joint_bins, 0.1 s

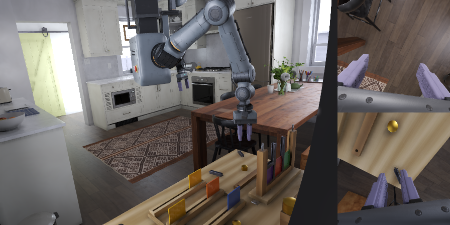R joints -33 129 -22 119 -23 5 61, 301 -499 113, -1 0 -100, -91 41 0, 28. L joints -15 105 6 131 -66 5 -97, 347 388 219, 10 -9 -99, -79 -61 -2, 94. Torso joints 598. Base. Camera -281 -1336 520, 26 93 -26, 95 -29 -8

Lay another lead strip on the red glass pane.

110 128 143 125 128 122 124 76 128 128 128 128 128 128 128 255 128 128 128 128
